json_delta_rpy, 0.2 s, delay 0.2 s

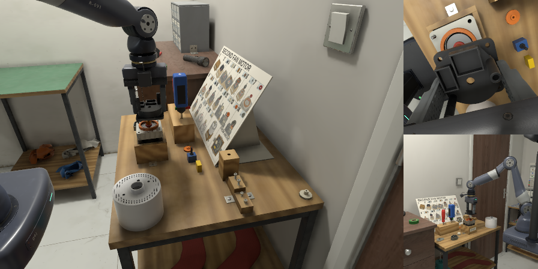R 443 223 172, 0 0 -100, 99 -10 0, 68. Base. Camera 435 -463 468, 20 85 -50, 97 -23 -1

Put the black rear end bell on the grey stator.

{"arm": {"position": {"x": -0.6, "y": 1.8, "z": -3.5}, "rotation": {"roll": 0.1, "pitch": 0.3, "yaw": 0.4}, "grip": 0.51}}
